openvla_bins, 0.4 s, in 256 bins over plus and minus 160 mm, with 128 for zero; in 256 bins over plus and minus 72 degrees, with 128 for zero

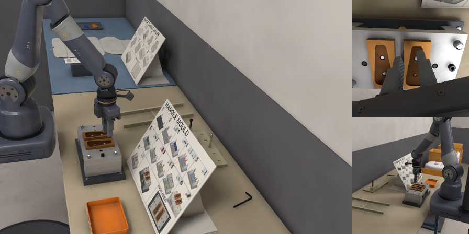R -251 53 1402, -7 86 50, 61 44 -66, 22. Base. Camera 899, 7 -87 -49

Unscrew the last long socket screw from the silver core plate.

124 159 78 126 145 138 52 128 128 128
